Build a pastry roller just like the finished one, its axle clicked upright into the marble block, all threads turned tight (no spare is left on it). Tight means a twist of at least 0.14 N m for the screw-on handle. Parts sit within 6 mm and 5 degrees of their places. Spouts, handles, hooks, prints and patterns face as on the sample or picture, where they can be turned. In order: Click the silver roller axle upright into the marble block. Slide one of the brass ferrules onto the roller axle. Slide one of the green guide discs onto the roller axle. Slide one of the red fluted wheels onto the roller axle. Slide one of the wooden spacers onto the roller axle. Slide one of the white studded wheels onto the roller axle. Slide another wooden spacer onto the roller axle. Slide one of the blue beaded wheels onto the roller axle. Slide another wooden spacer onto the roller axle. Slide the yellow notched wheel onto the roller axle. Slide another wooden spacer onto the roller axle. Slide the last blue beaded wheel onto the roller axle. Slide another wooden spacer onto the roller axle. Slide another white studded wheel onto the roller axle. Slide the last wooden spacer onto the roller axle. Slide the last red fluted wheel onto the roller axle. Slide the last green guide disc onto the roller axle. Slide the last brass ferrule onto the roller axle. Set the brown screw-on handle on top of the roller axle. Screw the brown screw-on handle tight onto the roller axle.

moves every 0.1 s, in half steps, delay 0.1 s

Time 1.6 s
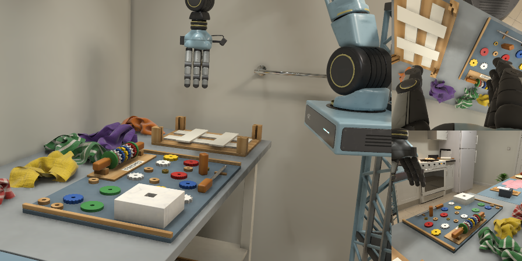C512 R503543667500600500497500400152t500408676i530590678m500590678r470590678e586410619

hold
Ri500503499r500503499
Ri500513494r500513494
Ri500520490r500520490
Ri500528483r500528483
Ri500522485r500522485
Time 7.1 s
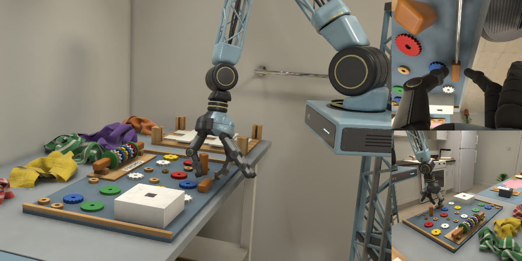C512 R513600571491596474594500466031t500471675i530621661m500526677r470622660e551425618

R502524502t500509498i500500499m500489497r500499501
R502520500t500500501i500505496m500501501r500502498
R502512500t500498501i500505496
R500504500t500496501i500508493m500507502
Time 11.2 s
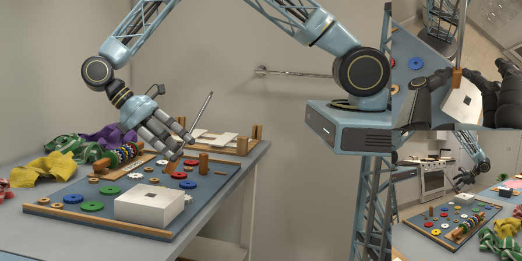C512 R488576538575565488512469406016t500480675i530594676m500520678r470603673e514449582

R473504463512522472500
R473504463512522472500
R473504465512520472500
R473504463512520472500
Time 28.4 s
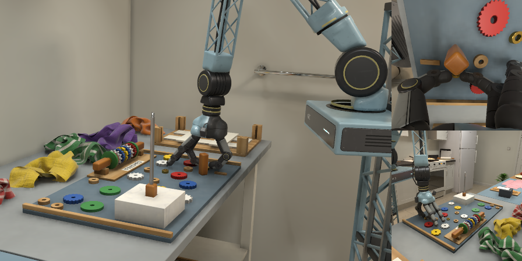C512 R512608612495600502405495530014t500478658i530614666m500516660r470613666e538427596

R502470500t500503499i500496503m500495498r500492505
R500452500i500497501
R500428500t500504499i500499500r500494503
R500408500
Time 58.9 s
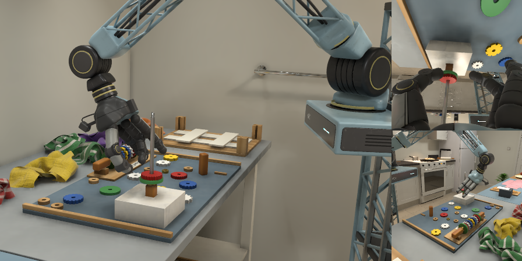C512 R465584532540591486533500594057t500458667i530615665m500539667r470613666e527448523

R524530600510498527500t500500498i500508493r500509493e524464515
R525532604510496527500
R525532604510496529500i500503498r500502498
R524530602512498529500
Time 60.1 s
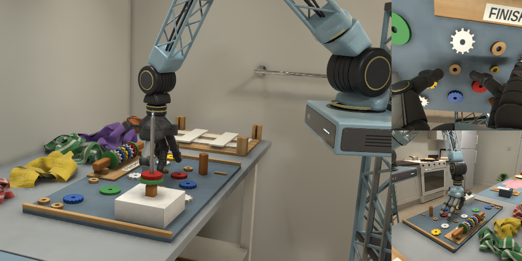C512 R473604577500600500529500596057t500459665i530625657m500539667r470625657e527439540

hold
R500506498t500502497m500498497
R500510498t500505493m500495493
R498512498
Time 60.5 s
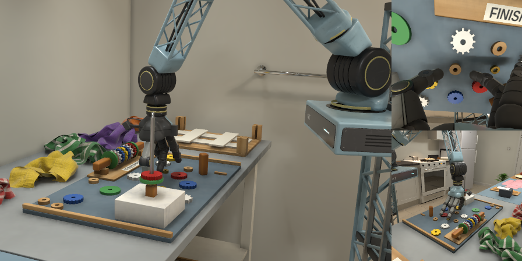C512 R474605577500600500529500596056t500459664i530625657m500538666r470625657e527440539

R498510498t500503496m500496496
R500508498m500496499
R500508500t500501500m500495500
R500508500t500502501m500495500
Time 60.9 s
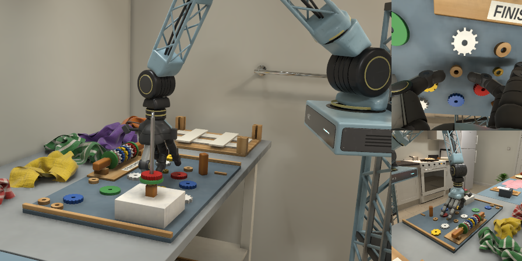C512 R473607576500600500529500596045t500464657i530625657m500533660r470625657e525441539

R500508500t500503501m500495500
Rm500495500
R500504500t500504500m500495500
R500506500t500506500m500495500
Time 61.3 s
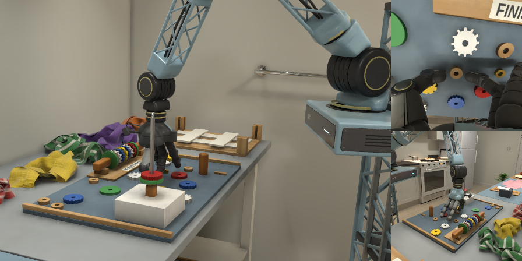C512 R473608576500600500529500596037t500466658i530625657m500527660r470625657e524442540

R500506500m500495500
Rt500505500m500495500
R502502502t500504500m500495500
Rt500504500m500495500
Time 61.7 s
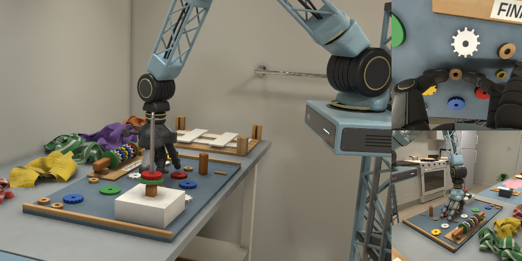C512 R473609576500600500529500596026t500471658i530625657m500521660r470625657e524443540

R500500500t500500499m500499499
R500498500t500502498i500498502m500497498r500496503
R500498500i500493506m500496497r500493506
R500494500t500503499i500491508m500495499r500493506
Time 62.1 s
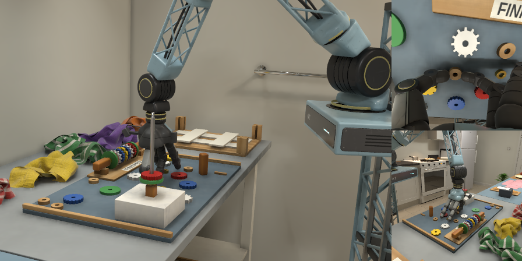C512 R473609576500600500529500596022t500473658i530624657m500519659r470624658e524443540

R500492500i500491507r500492506
R500488500t500503499i500493505m500495499r500492506
R500482500t500504499i500496503m500495498r500492506
R500468498m500494498r500492505e520484487
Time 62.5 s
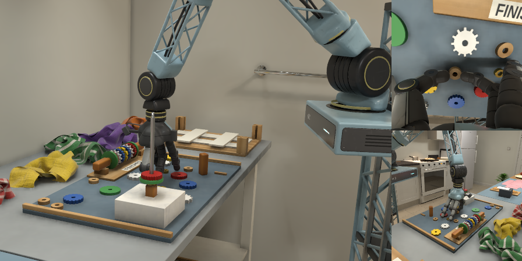C512 R473608576500600500529500596021t500473658i530611668m500518660r470614665e525442540

R501452492i500502498r500492505e532474481
R502430473e548462471
R502416455500498500500r500494503e563454463
R502412439
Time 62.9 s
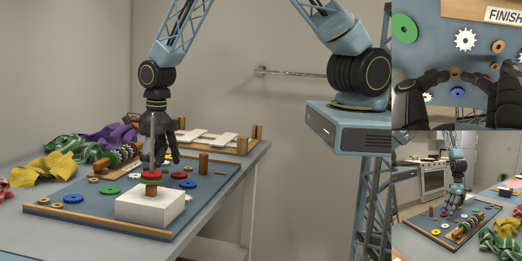C512 R473598574500600500529500596021t500473658i530607671m500518661r470605671e532436536

R502414431
R502414429500498498500
R502414429
R502414429500498500500
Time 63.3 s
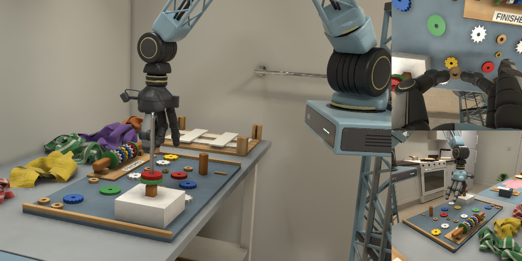C512 R474579560500600500528500596021t500473658i530605672m500518661r470601673e548426528

R502414429500498500500
R502414429
R500414429500498498500
R500414429
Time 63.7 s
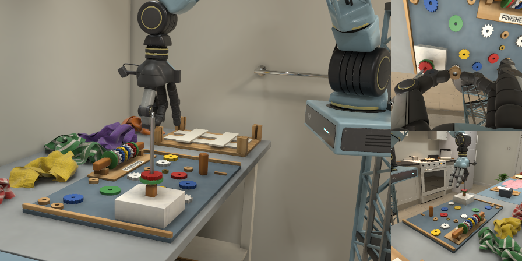C512 R475560545499600500527500596021t500473658i530605672m500518661r470601673e563418525

R502416429500498498500
R502426427e545486492
R502442425500496500500e535492487
R502474431e518502481
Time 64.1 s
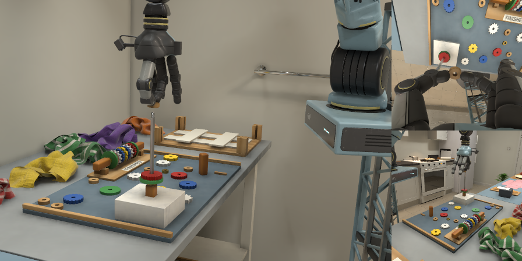C512 R475542530500600500526500597021t500473658i530605672m500518661r470601673e574414524

R502506443
R499524466
R500524486
R502514498
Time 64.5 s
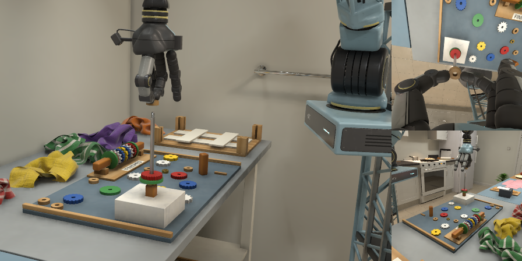C512 R476541518500600501524499597021t500473658i530605672m500518661r470601673e576415520

hold
hold
hold
R501502504
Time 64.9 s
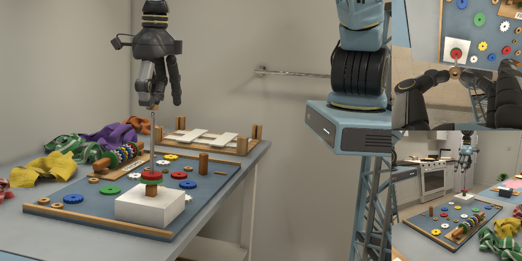C512 R476543517500600500524500597021t500473658i530605672m500518661r470601673e576416519

R503506506
R503512504
R500516502
R500524500
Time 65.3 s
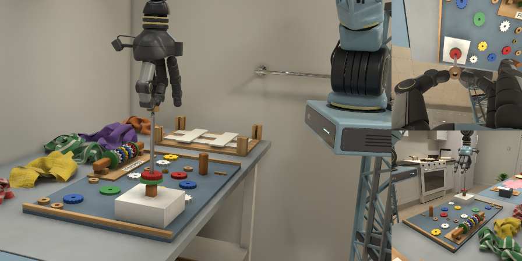C512 R476544518500600500524500597021t500473658i530605672m500518661r470601673e575416519

R500528500500500498500
R500532502497500494500
R498536502496500486500
R496542503495500477500
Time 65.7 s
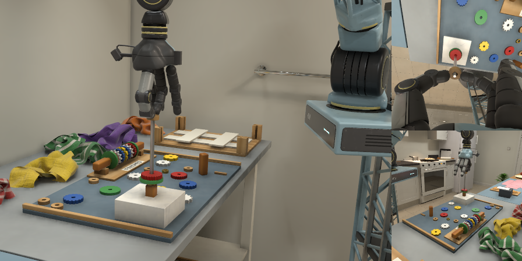C512 R476550518502600500524500597021t500473658i530605672m500518661r470601673e572418518

R496546501492500469500
R496548503491500465500
R496548503489500465500
R496550503489500465500
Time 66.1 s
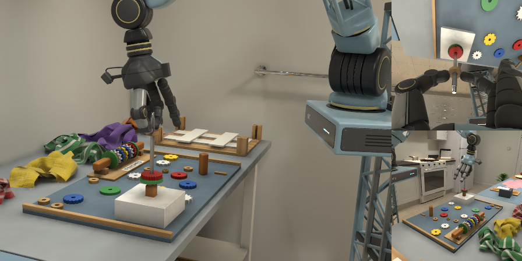C512 R476560518522597495524499597021t500473658i530605672m500517661r470601673e556427515

R496550503491500465500t500504499i500506496m500494496r500499501
R496552501492500471500
R498554502493500481500e443560494
R500556502497500490500e462546491
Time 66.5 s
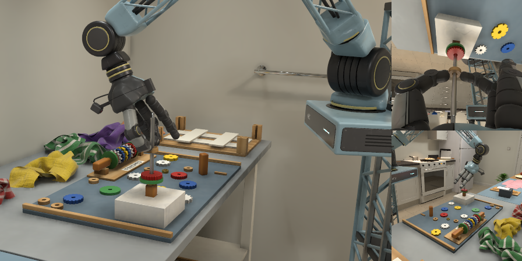C512 R476570518545589490524499597021t500473659i530607671m500517660r470600674e538441515

R500554500e475534491
R500540500
R500526502
R500512500
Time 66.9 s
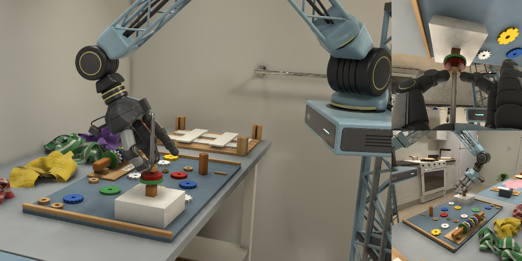C512 R476581518549586488524500597021t500473659i530608670m500517659r470600674e532450513

hold
hold
Rt500502499i500501499m500497499
R500500502t500500501i500501500m500499500
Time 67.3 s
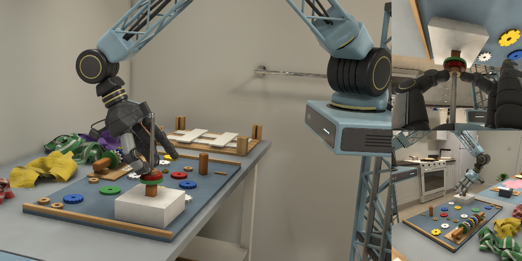C512 R476582518549587488524500597021t500473659i530608670m500517660r470600674e531450513

Rt500499500i500501500m500501500
R498498502
R482492504t500498500m500502500
R463486511t500498500m500502500
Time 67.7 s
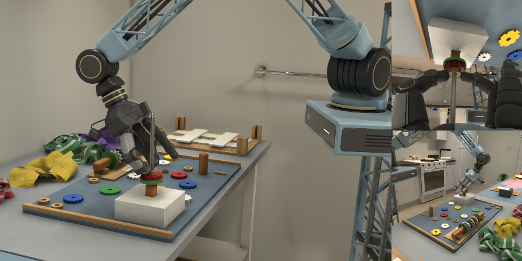C512 R475582518549587488524500597022t500472659i530608670m500518660r470600674e531450513

R448486530501502504500t500496499i500508494m500508500r500511493
R444490548503504508500t500493499i500511491m500511500r500516490
R459502570504506514500t500491501i500509493m500513500r500516490
R480516586507506519500t500490507i500507495m500512504r500514490
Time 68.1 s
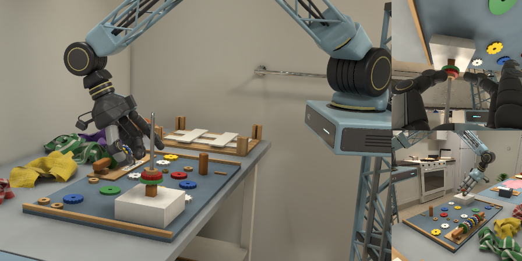C512 R464580526545589489525499597036t500467658i530612668m500526660r470611667e527452517

R491524596507506523500t500489512i500513489m500512509r500510492e504482516
R494528600509508523500i500512490m500510510
R494530600509508523500t500497505
R496530600510508525500t500499501m500502503r500502498
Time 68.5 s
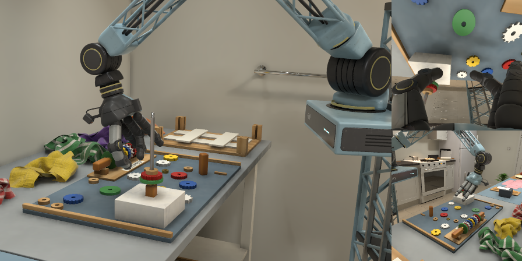C512 R461586546530595491531499595062t500456669i530621660m500541669r470623658e526450521

R496528602510508525500t500501499
R496530602509508523500
R496530602509508523500t500502498i500502498e492494529
R495530598509508523500t500501499e490496530
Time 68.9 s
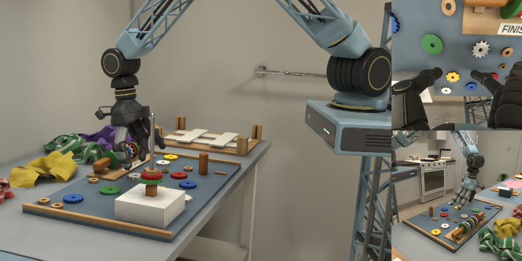C512 R460592568514599495537499593063t500456670i530623658m500542671r470624657e525446528

R497534579509506519500
R498540557506504515500
R498538531503502510500
R500532514i500503497
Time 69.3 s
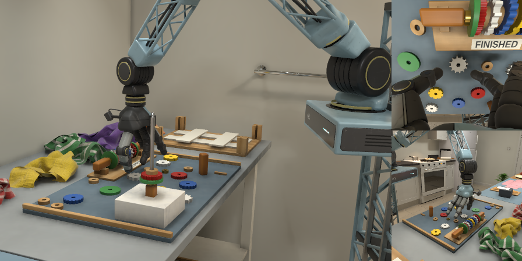C512 R458600584501600499540500592062t500457669i530623659m500542671r470625657e522447535

R500520502
R500506500
hold
hold
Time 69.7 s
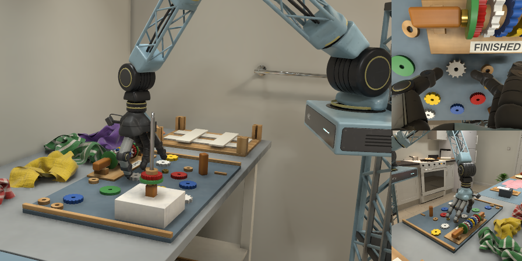C512 R458603584500600500540500591062t500457669i530622659m500542671r470625657e520449537

R500514500t500501497i500502498m500498497
R500526500t500504492m500495492
R500526500m500495492
R500518498t500503494m500495492
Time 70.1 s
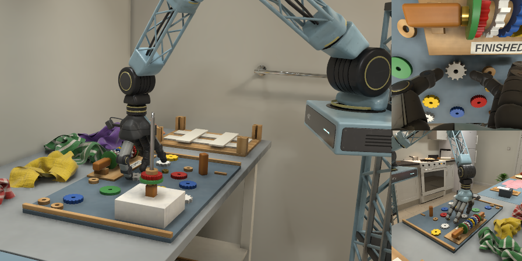C512 R458607584500600500540500591055t500460664i530622660m500538666r470625657e518450537

R502512498t500502497m500495496
R500508500t500501498m500495498
R500504502t500501498m500496499
Rt500502499m500495500
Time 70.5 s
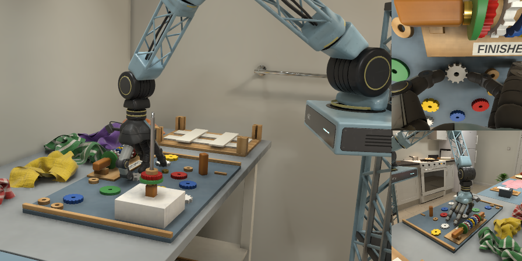C512 R458609584500600500540500591046t500463658i530621660m500532660r470625657e517452537

Rt500503500m500495500
Rt500500502m500499500
Rt500501501i500502498m500497498r500498502
R500498500t500503501i500499501m500496498r500493506
R500496500t500503500i500497502
